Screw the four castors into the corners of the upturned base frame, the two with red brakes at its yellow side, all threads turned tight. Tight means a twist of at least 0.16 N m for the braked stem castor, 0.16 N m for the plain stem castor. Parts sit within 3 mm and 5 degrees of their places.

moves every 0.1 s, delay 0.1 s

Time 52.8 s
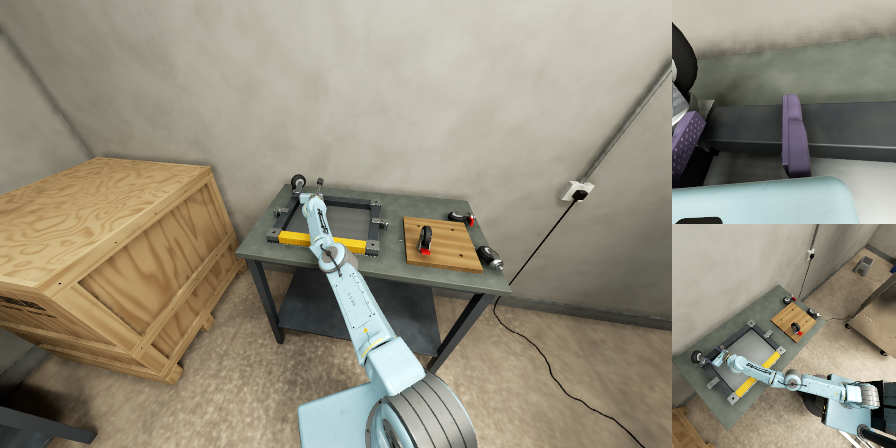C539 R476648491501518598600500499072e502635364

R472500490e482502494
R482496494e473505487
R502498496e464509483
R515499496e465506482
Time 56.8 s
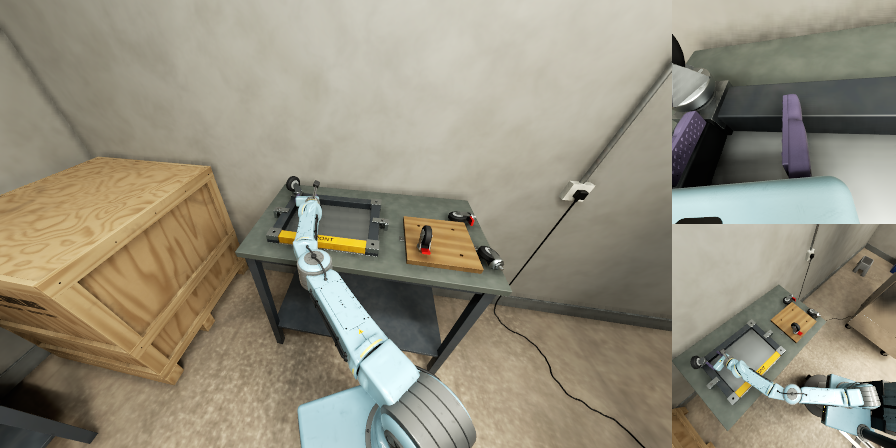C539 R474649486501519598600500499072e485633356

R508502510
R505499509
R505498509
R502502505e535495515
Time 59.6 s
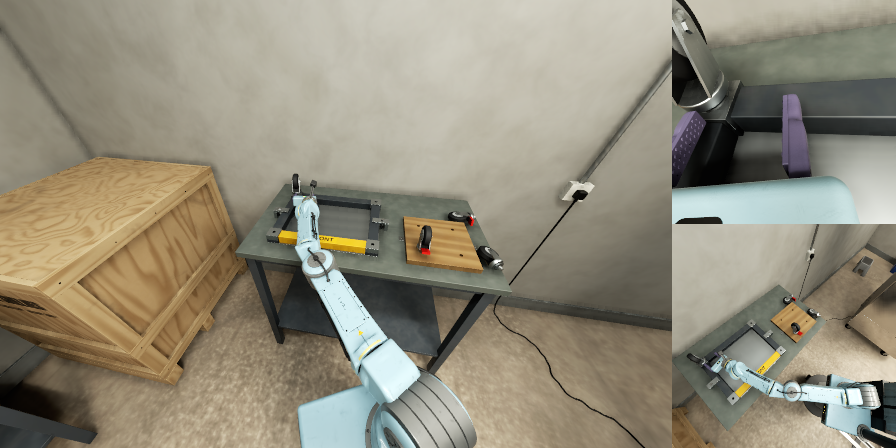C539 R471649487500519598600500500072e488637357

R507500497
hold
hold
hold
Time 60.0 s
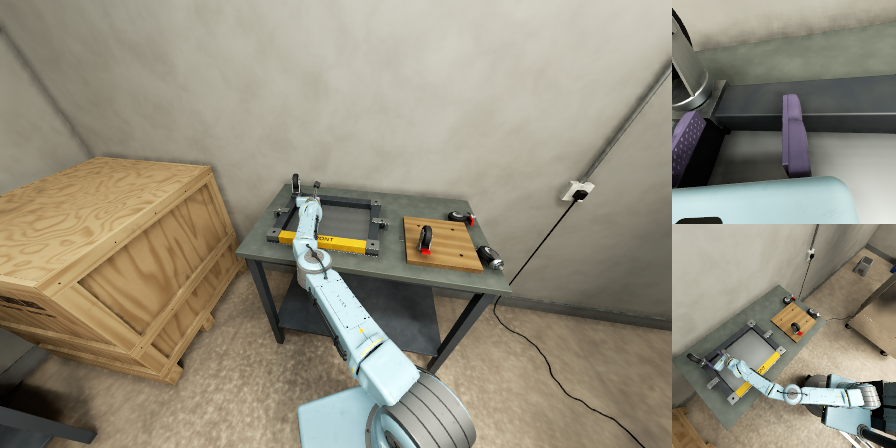C540 R474650486501518598600500499072e484633355

R503499504
R505500507
R507501509
R506501509
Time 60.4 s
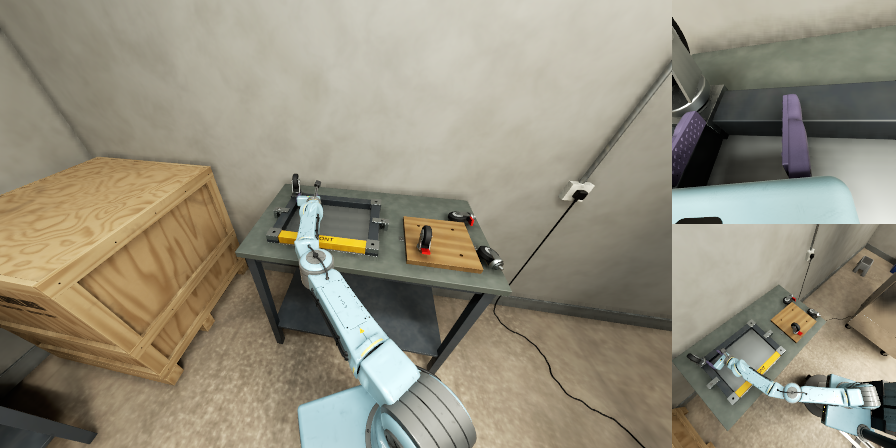C540 R475649487501518598600500499072e487635357

R505497510500499500500
R505499509499499500500e539492516
R500505502e523495510
R486504495e502500502
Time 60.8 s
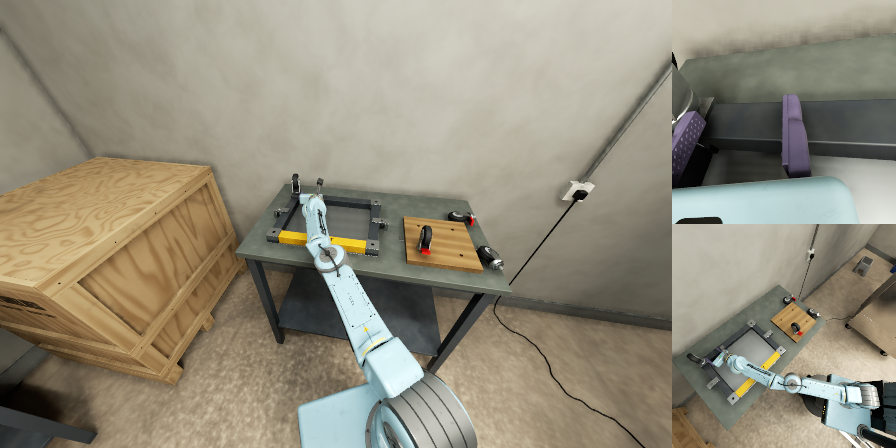C539 R478649491501519598600500499072e500635363

R475503491500500500500e488501496
R473500490e485500494
R477497492e478503489
R494497495e468507484
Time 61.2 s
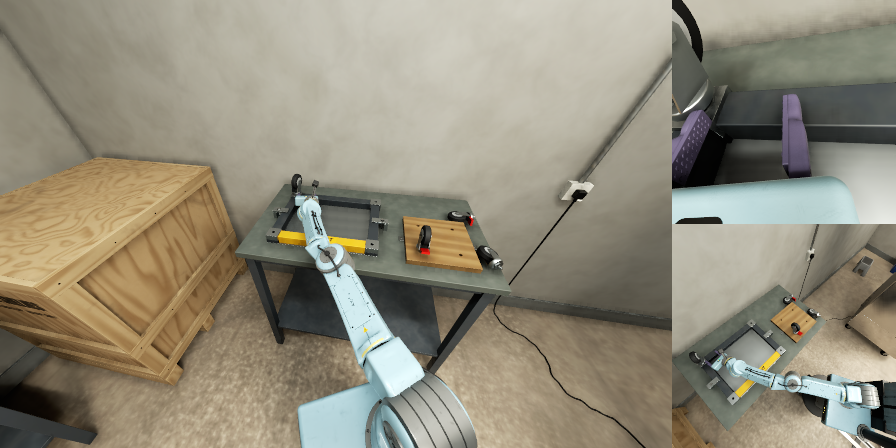C539 R470650489501519598600500499066e498635363

R512499496e468505484
R515500496e475496486
R514501497e483490490
R512499500
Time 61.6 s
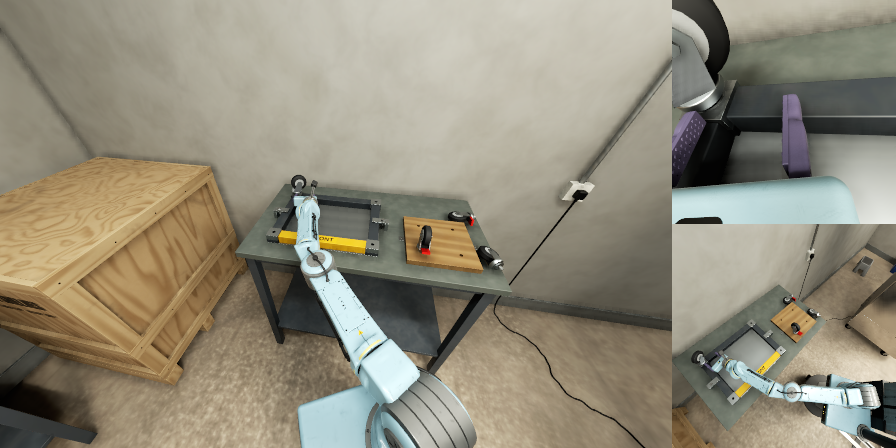C540 R472649487501519598600500499072e487636357

R509500504
R507501507
R506501508
R505498509
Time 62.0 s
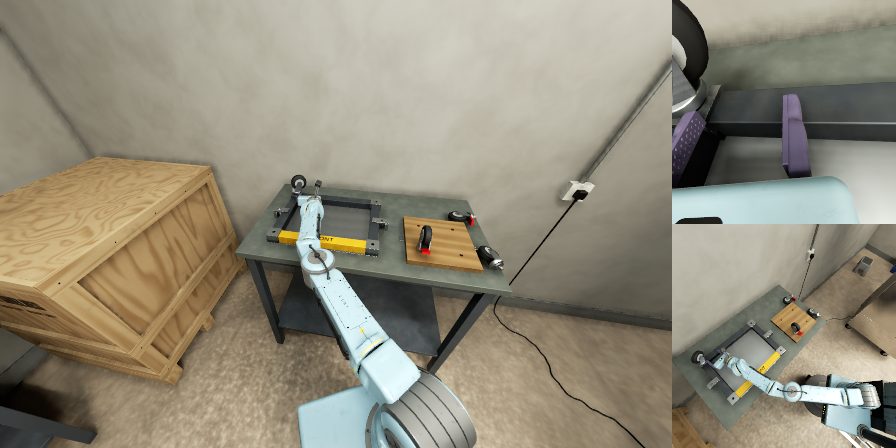C540 R476649488501519598600500499072e488635358

R504498509
R503503505e534495515
R493506498e513498507
R479506492e495500499
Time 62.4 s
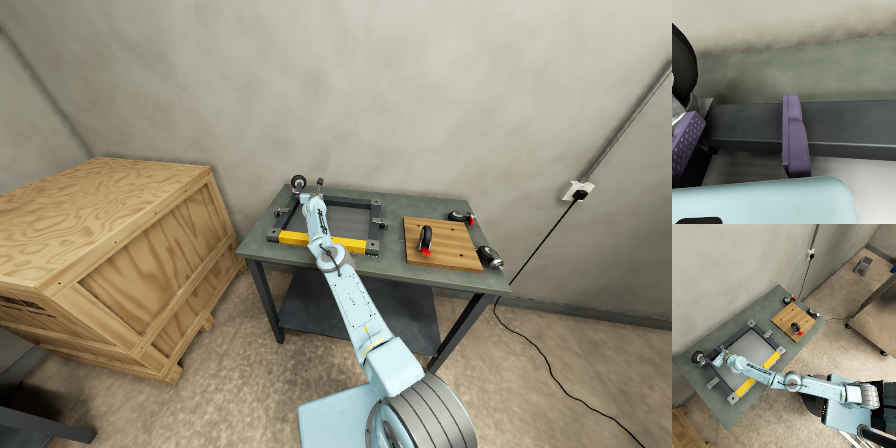C540 R477648491501518598600500499072e501635363

R473502490
R475498491e480502492
R484496493e470506486
R492497493e465505483
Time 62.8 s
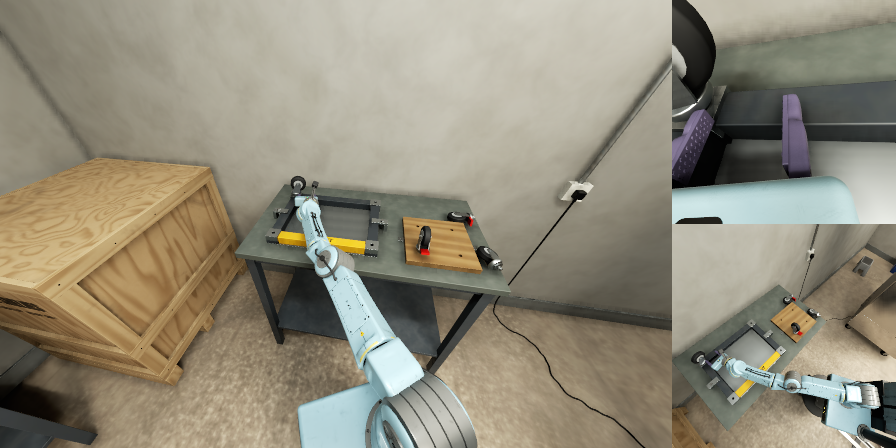C540 R471650489503518598600501497064e498637362

R498497493e467499482
R511499496
R515502499
R509500502501500500500
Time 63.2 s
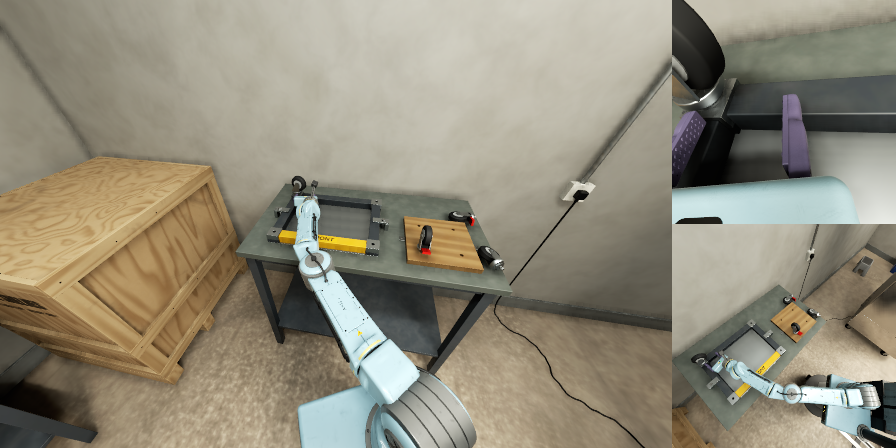C540 R473649486501519598600500499072e486636356

R507501506
R508502508
R506500508
R504496509500499501500
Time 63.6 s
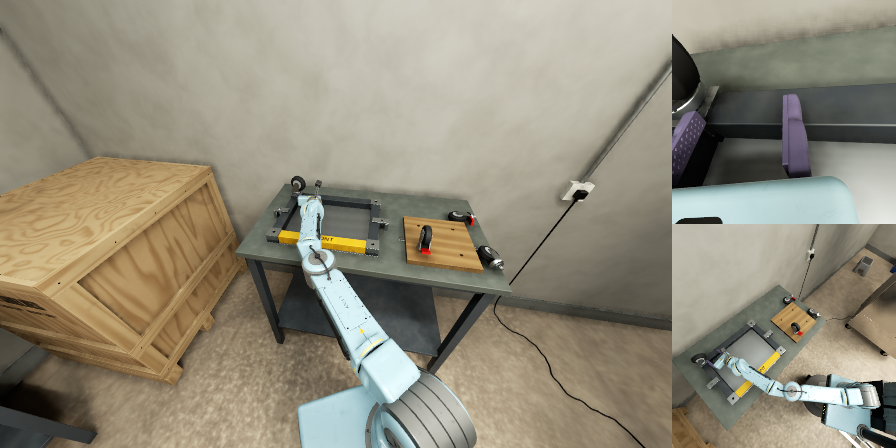C540 R476649488501518598600500499072e489636358

R505499509499499501500e541494519
R499504503499500500500e530493513
R488511495e511498505
R477506491e492501498
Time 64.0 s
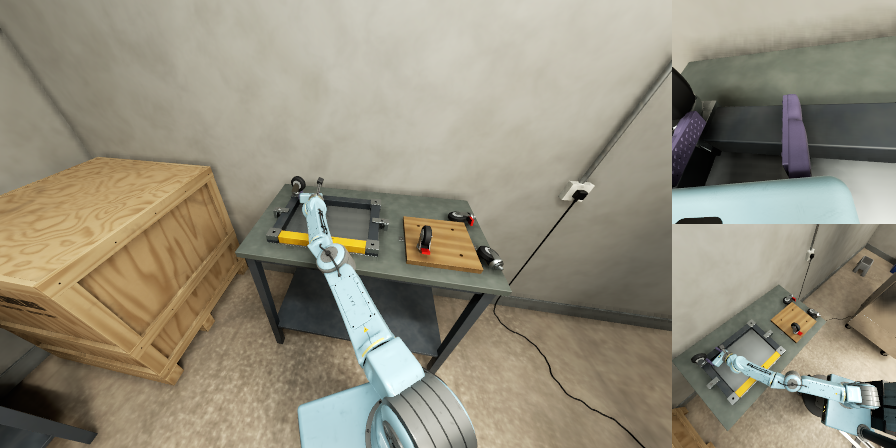C539 R477648491501518598600501499072e501635364

R472499489e484501495
R478496492e476505490
R487496493e466508485
R495496493
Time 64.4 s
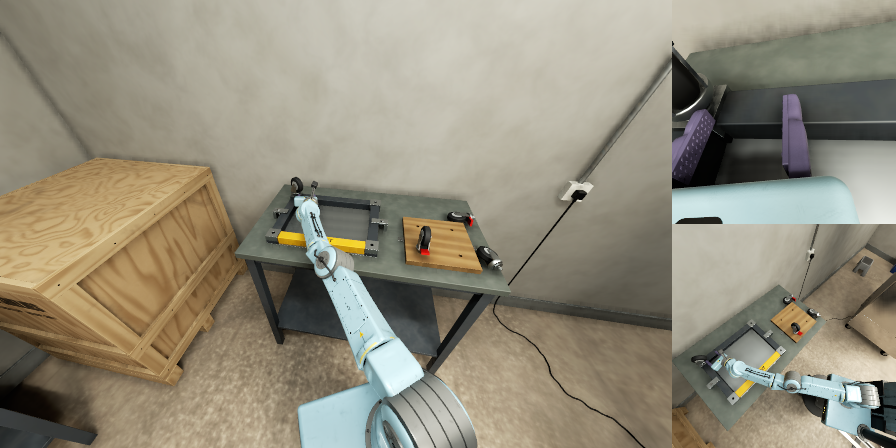C540 R471650488503519598600500497063e497637361

R500496493
R508500494501498501500
R516506498
R510504503
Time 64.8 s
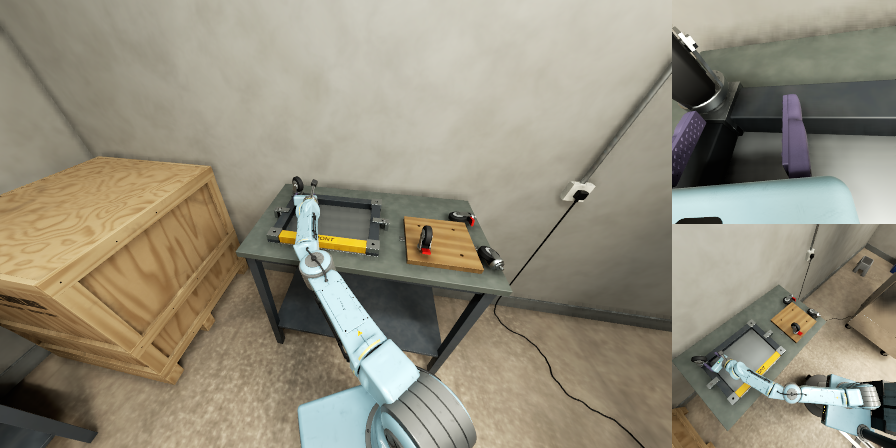C539 R473648487501518598600500499072e486635356

R507500507
R507501509
R505500509
R504497509500499501500
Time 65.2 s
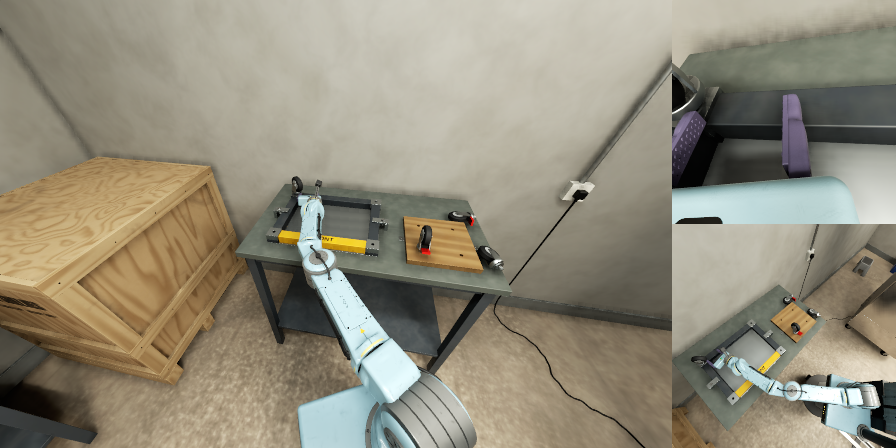C540 R476649489501518598600500499072e490636358

R505501507499500500500e539492517
R497505501e523493509
R485508494e502499501
R474502491e486500495
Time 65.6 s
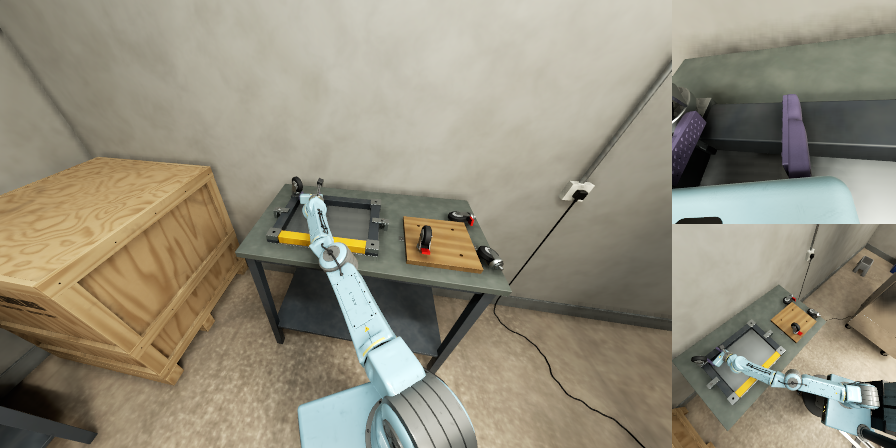C540 R477649491501519598600500499072e502635364

R473499490e483501493
R478496492e476505489
R489497493
R497497494
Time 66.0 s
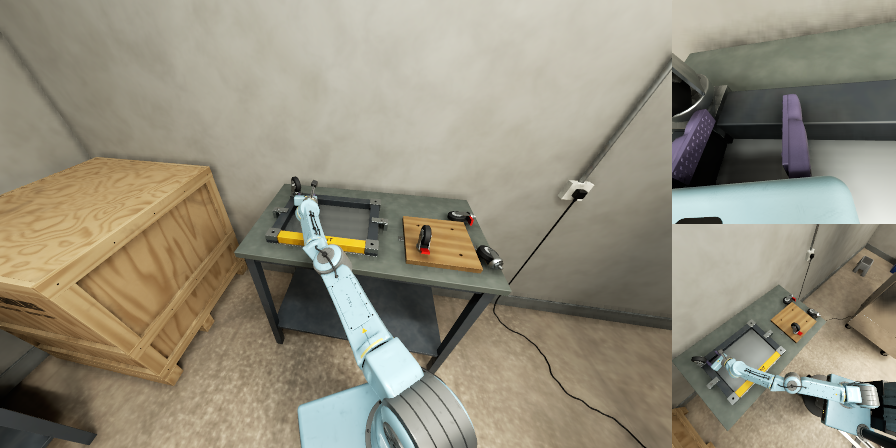C540 R471649488504519598600500496063e495636361

R512500498
R516499498501500501500
R510501500
R507501504
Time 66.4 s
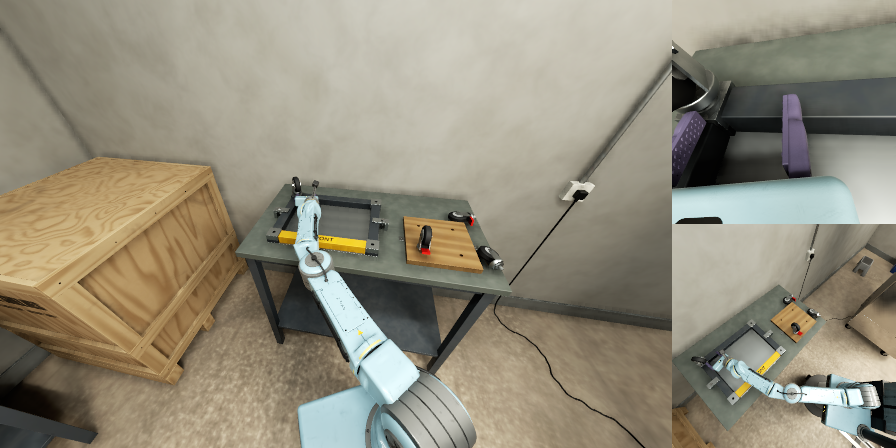C540 R473649487501519598600500499072e485635356

R509501508
R506501508
R505498508
R504497509500499500500
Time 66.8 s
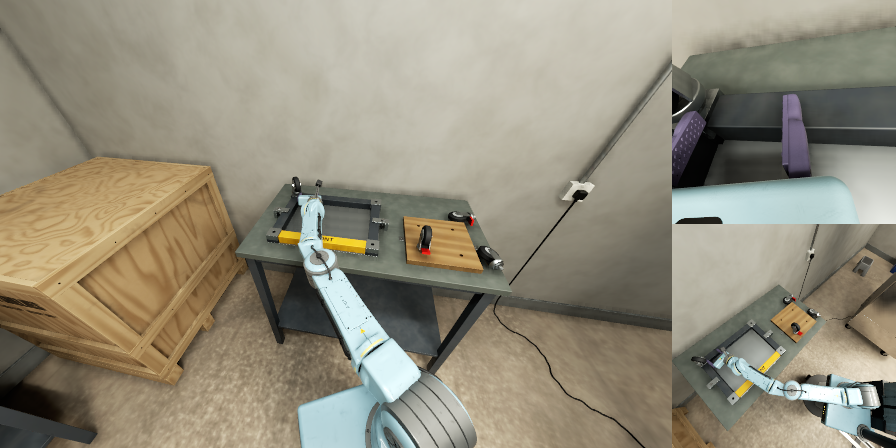C539 R476649489501518598600501499072e491636359

R503502506499500500500e537490517
R494507499e520494508
R480503493500500500500e495499498
R473500490
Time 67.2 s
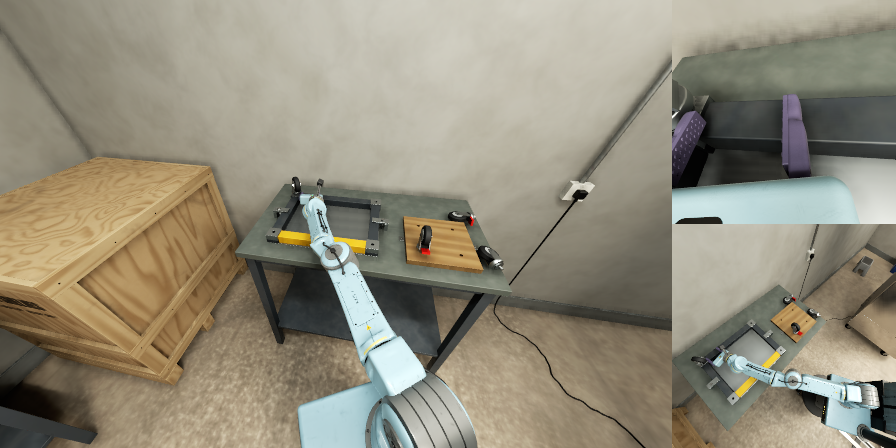C540 R476650491501519598600500499072e503634364

R474499490
R480497493e473507486
R494499495e468508484
R510501496e472505485
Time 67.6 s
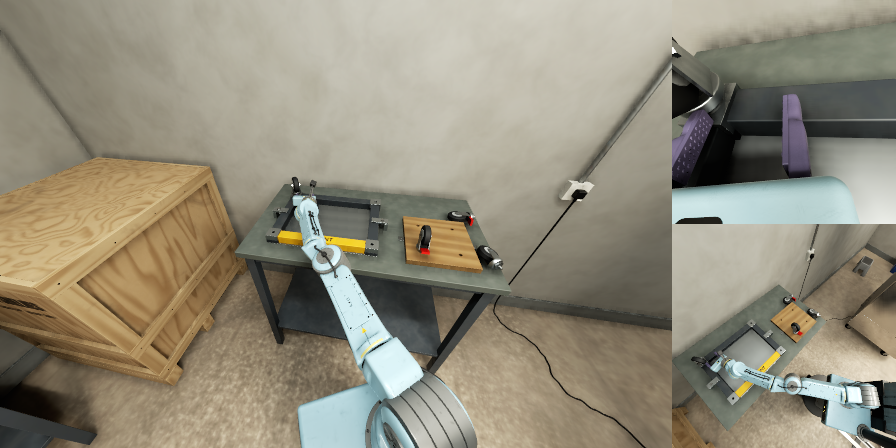C539 R468648488501519598600500499071e494635361

R517498497501500500500e479496489
R513500497501500500500e484490492
R510500500e496494499
R508501505e510501505
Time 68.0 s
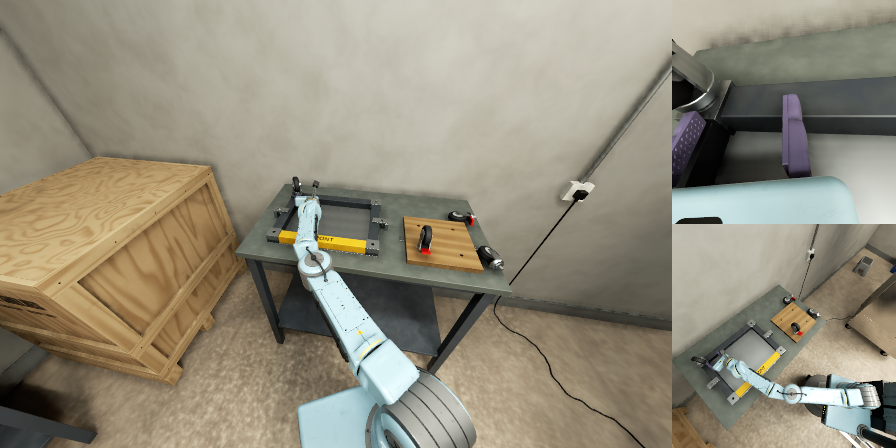C540 R473649486500519598600501500072e485635356

R507502509
R506501509
R505497509
R504497508e538494518
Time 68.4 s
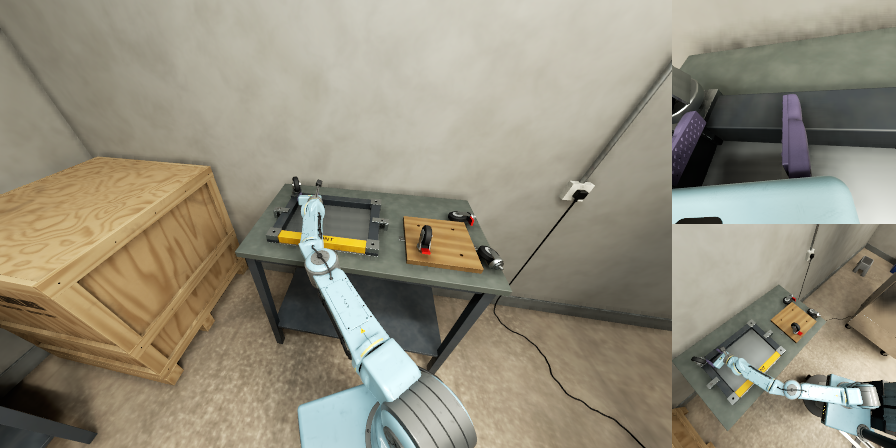C540 R476649489501518598600500499072e492637359

R502504503499500500500e532492513
R490508496e512496505
R478506492e493499498
R473500490
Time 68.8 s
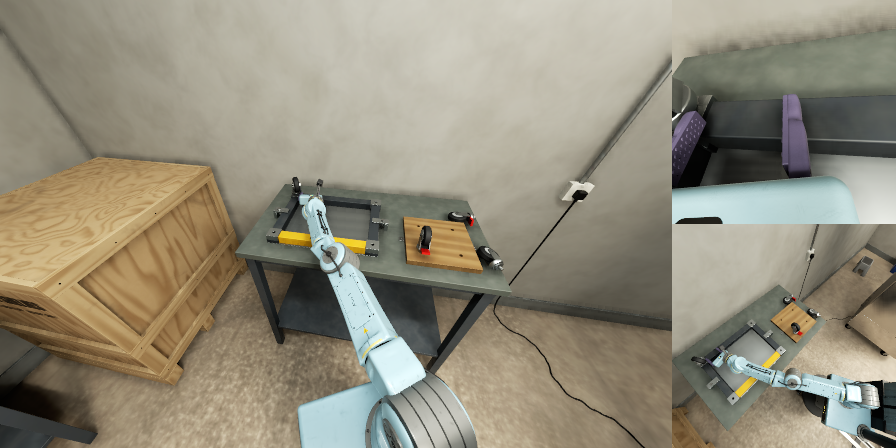C540 R476650491501519598600501499072e502635364

R474496491e478503491
R485496494e469506485
R498498495e465506483
R515503496
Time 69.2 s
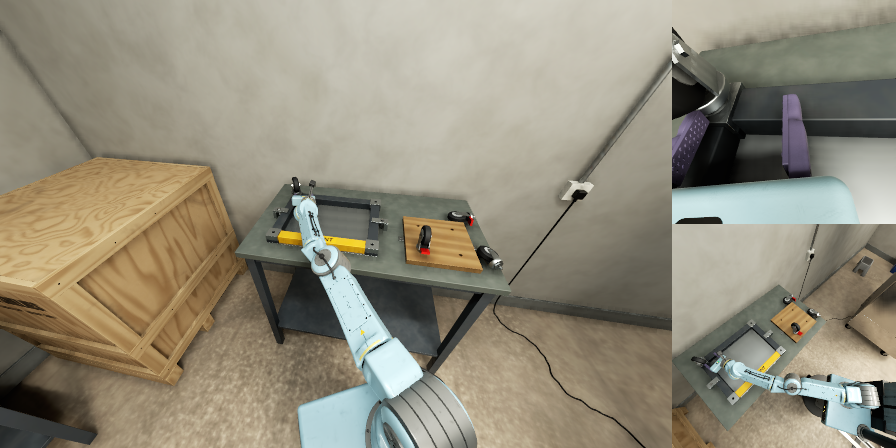C539 R468648488500518598600501500072e495636361

R515501496
R512500498
R509500502501500500500
R508501506
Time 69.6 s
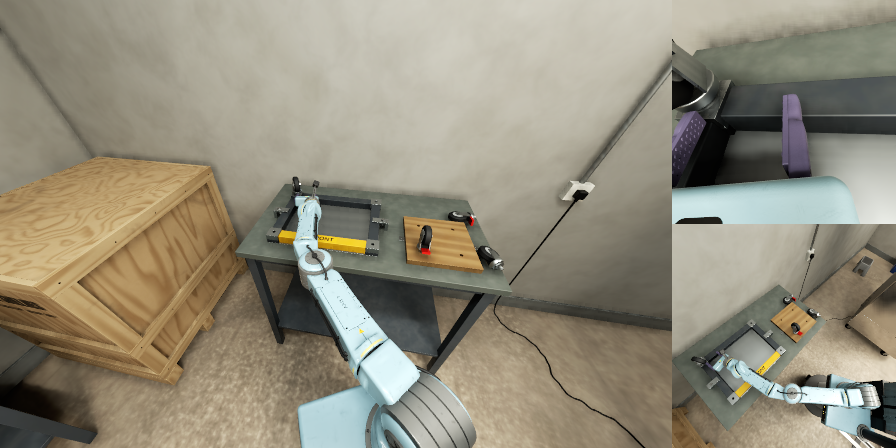C539 R473649486500519598600500499072e485633356

R507501508
R506500508
R505496510
R505500508499500500500e544495519
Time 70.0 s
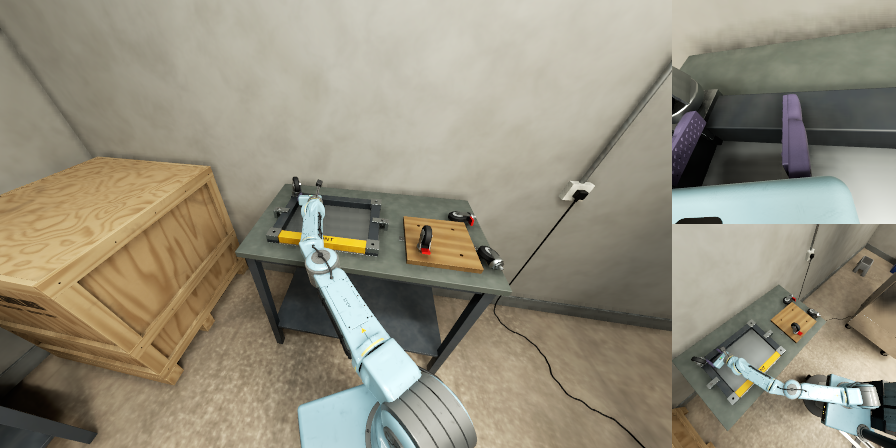C540 R476649489501518598600500499072e492636359

R499506501e528494511
R486509495e507496503
R477508491499500499500e493500497
R471503489e485502495
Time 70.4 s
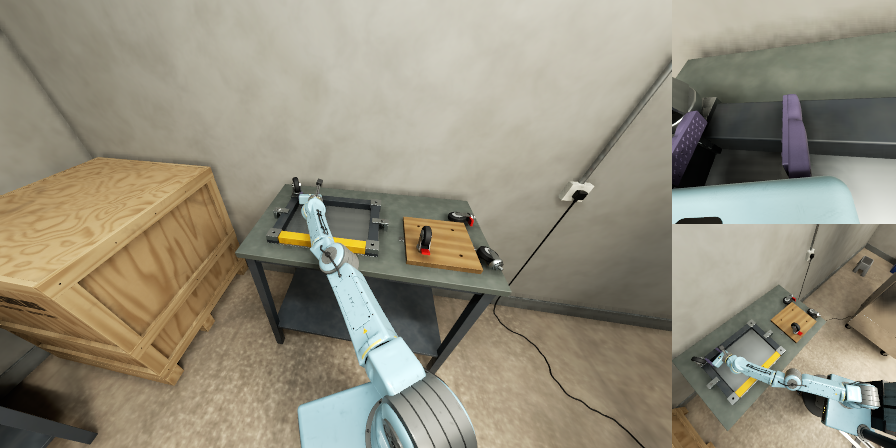C539 R475649491501518598600501499070e502635364

R476496492e477503490
R488497494e466507484
R500499495e462506481
R514504494
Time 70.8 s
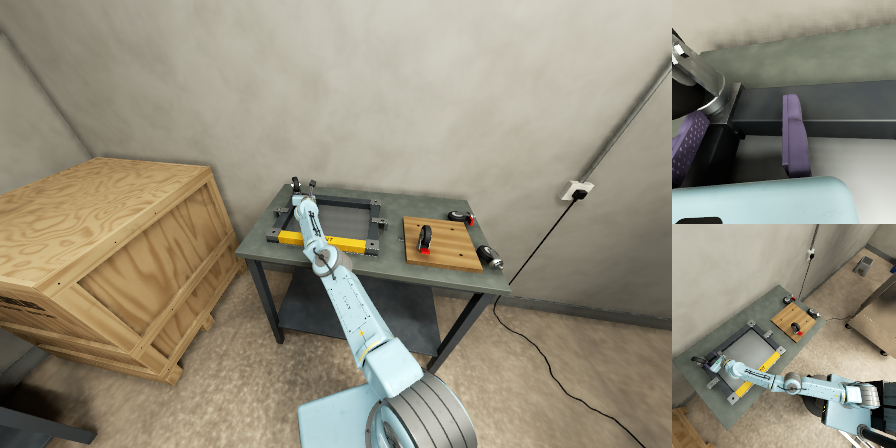C540 R468647488500518598600501500072e496635361

R519508494499501499500
R518507496
R511504501
R507501506
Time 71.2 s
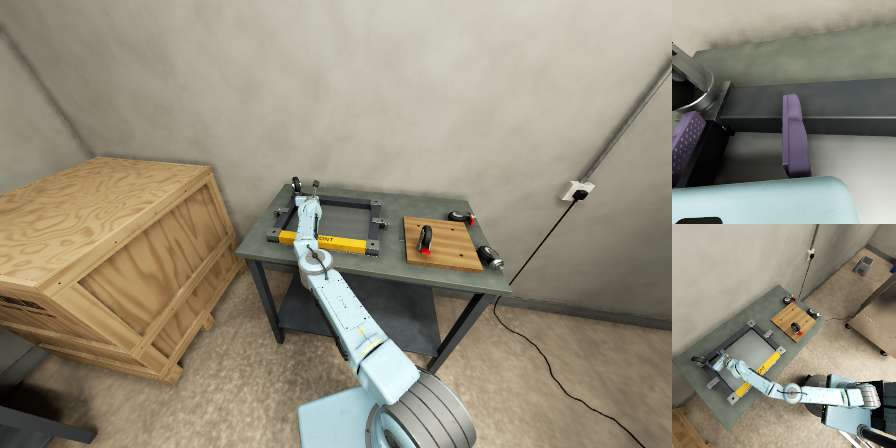C539 R474649486500519598600500500072e485633356

R507500509
R506500508
R505497509
R505500508e542495518
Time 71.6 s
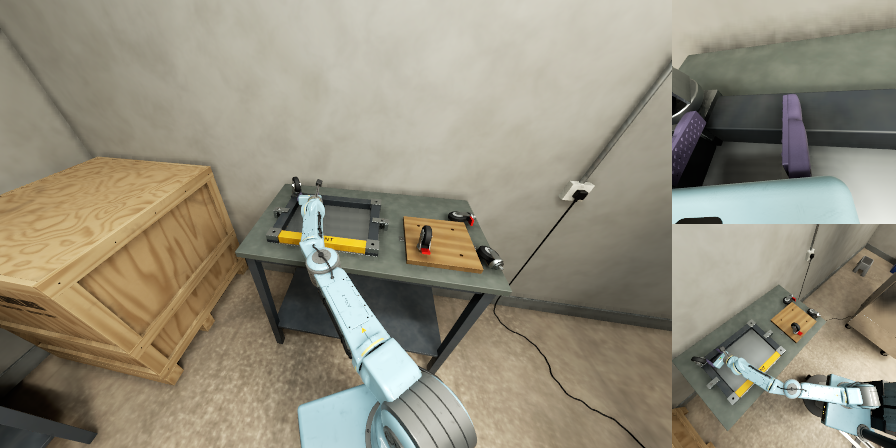C540 R477649490501519598600500499072e492636360

R498506501e527495511
R484506494e502498501
R473501490e487501495
R473500490
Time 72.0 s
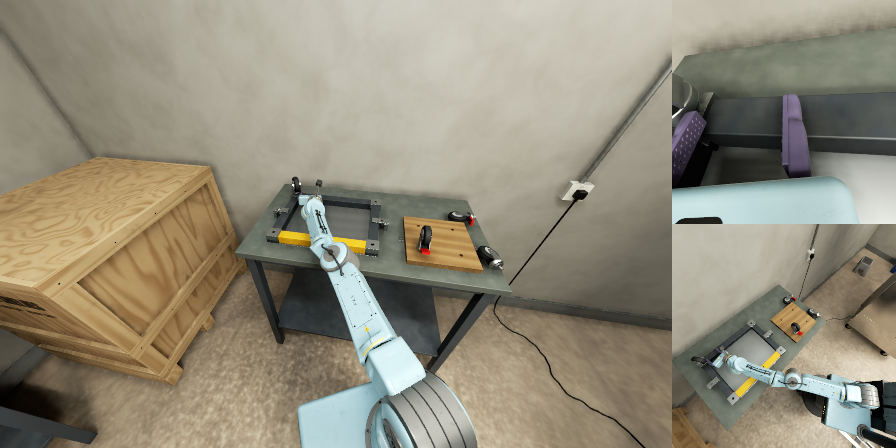C540 R475650491501518598600500499069e502634364

R478496493e476504489
R490498494e465508484
R502500495e464506482
R514501496e476501487
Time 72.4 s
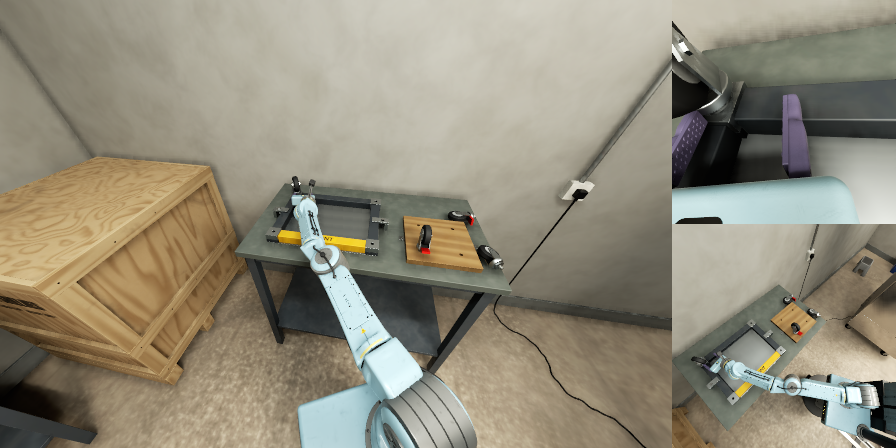C540 R468648488500519598600500500072e493636360

R515500498e485494492
R511499498e489490494
R509500502e502498502
R508501507e514504507
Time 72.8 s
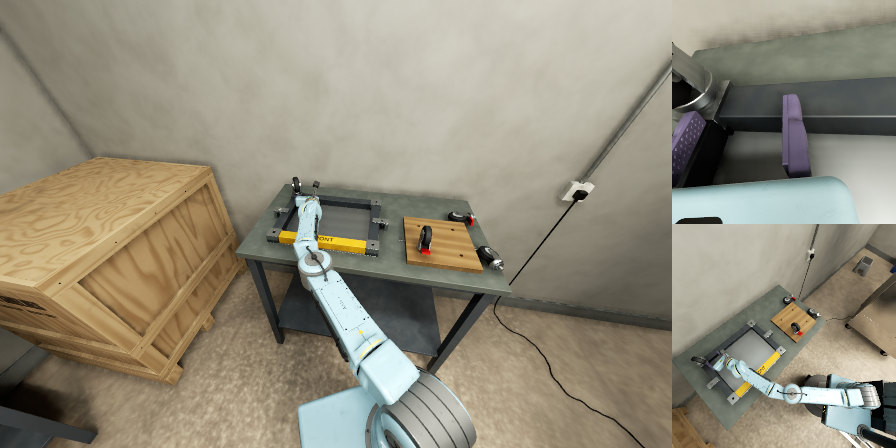C539 R474649486500519598600500500072e485635356

R508501509e521506511
R505498509e527505513
R504497509e535498516
R505503507e539493517
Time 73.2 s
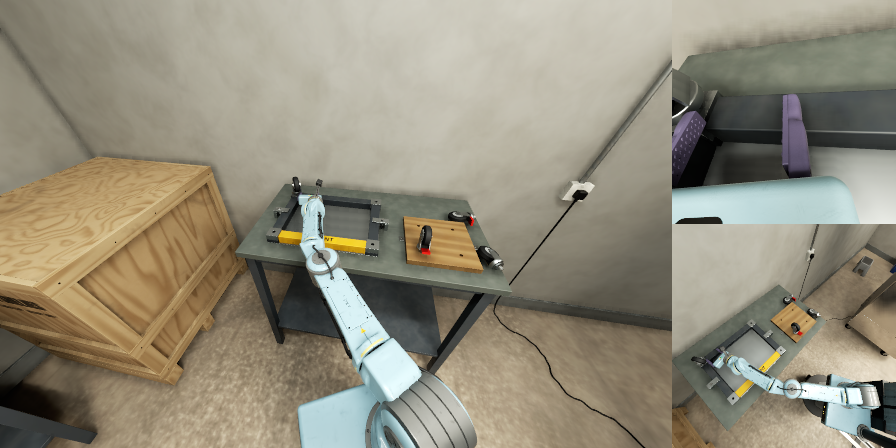C539 R477649490501519598600500499072e493636360

R495505500e521494509
R482505493e499499501
R472500490
R472499490
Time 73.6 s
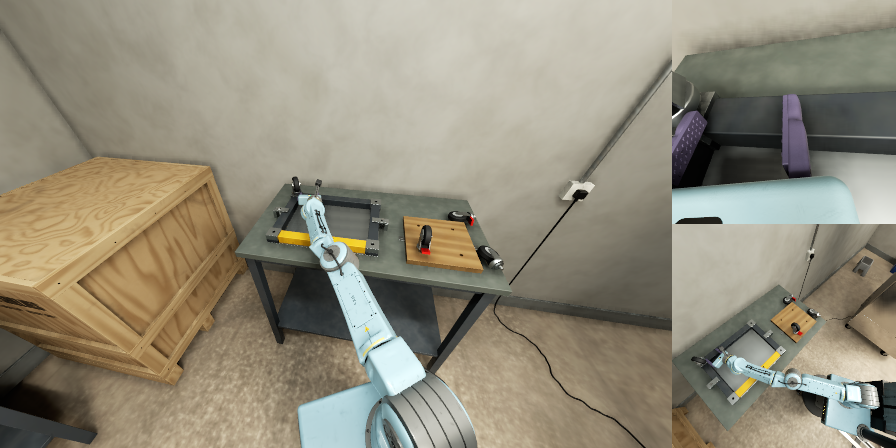C540 R475649490502518598600500498068e502634364

R479496493e475505487
R492498494
R508501496
R516502497
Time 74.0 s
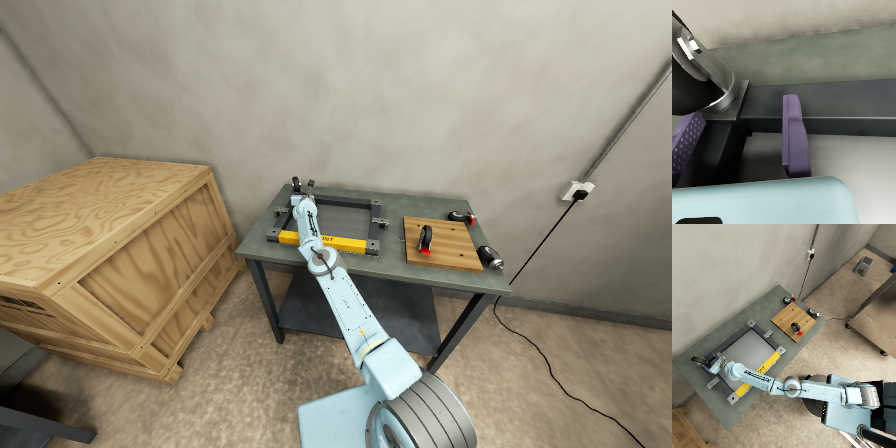C540 R468648487500519598600500500072e492636359

R512500498
R509500497
R505500498
hold
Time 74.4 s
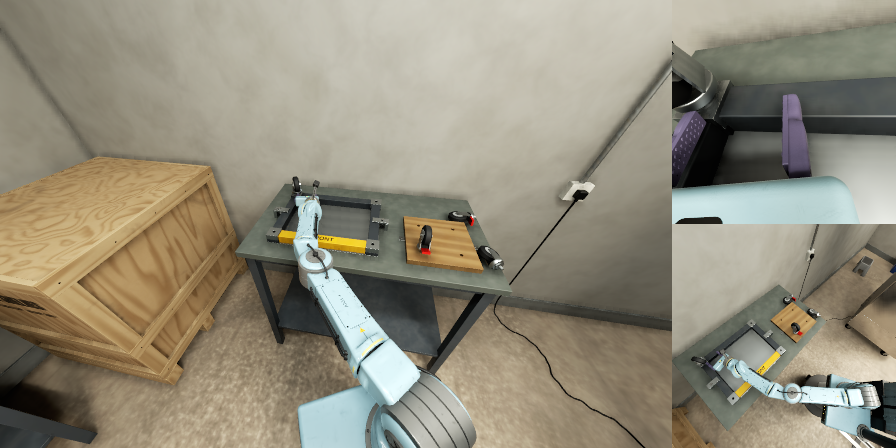C540 R474649486501519598600500499072e485632356

hold
hold
R504499504
R507500507
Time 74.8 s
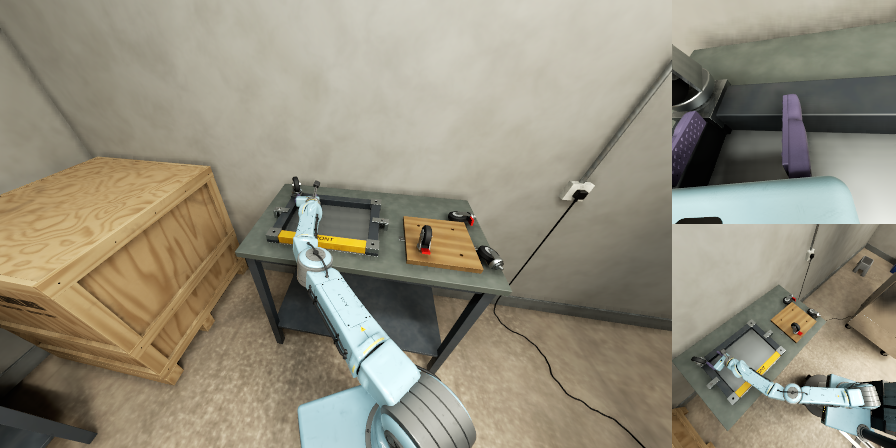C539 R474649486501519598600500499072e484631356

R508501509501501500500
R506501508
R505499509500500501500
R506497509e539495517
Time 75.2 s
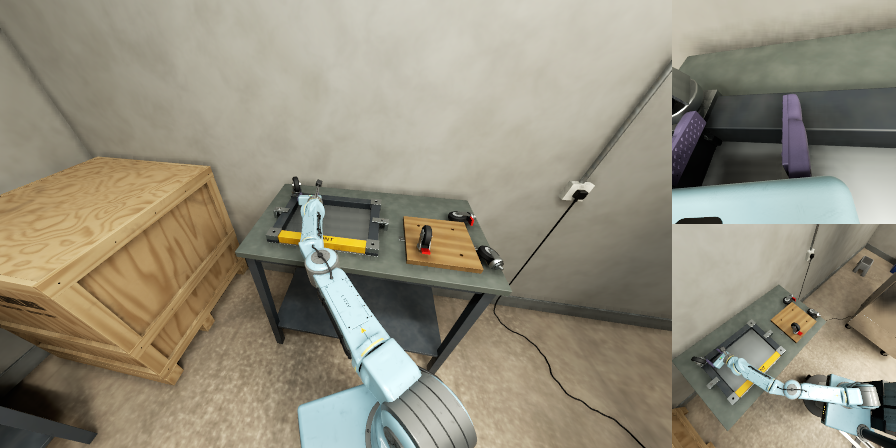C540 R477649489502518598600500498072e492636359

R502504504e532494513
R489507496e510498504
R477503491e490501497
R473499490500500499500e482501493
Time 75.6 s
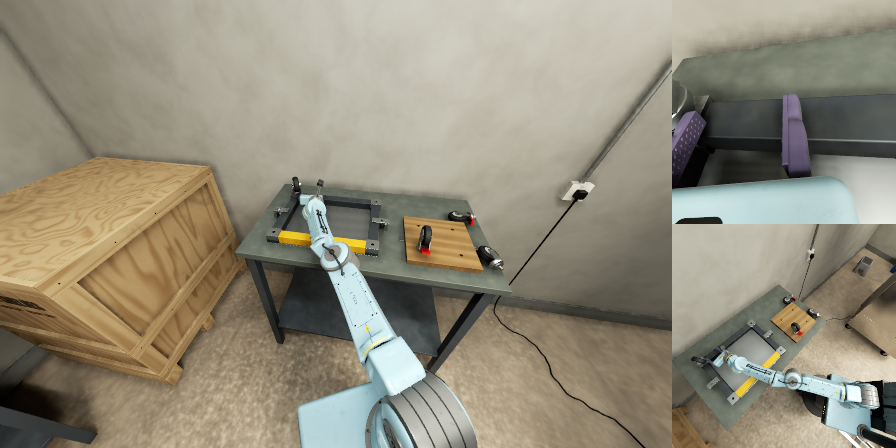C540 R476650491501518598600501498072e503635364

R476498491e476504491
R486498494500498500500e469507485
R499499495e466505483
R513501496e473500486
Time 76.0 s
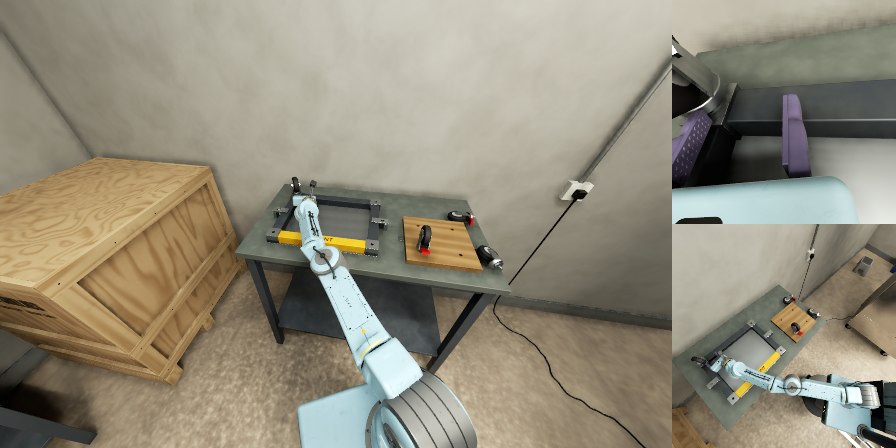C539 R469649488501518598600501499071e493636360

R516499497
R512499498500501500500
R509500502
R508501506
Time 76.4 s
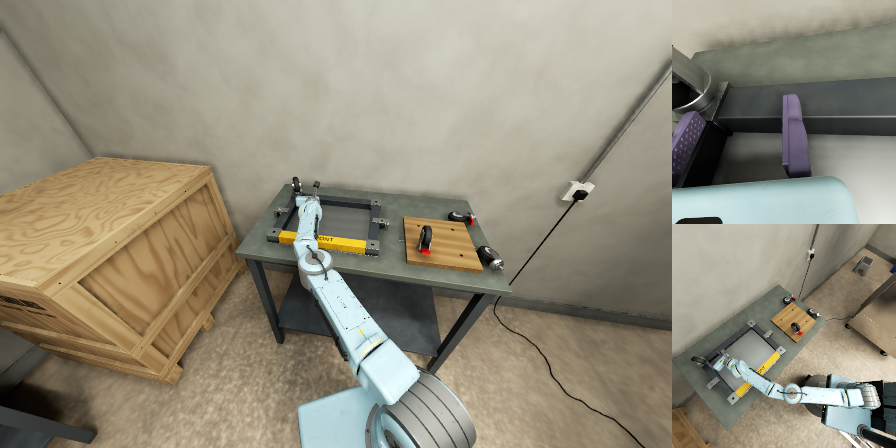C539 R474649486501518598600501499072e485634356

R507502508
R505500509
R504497510500499500500
R506500508e539495518
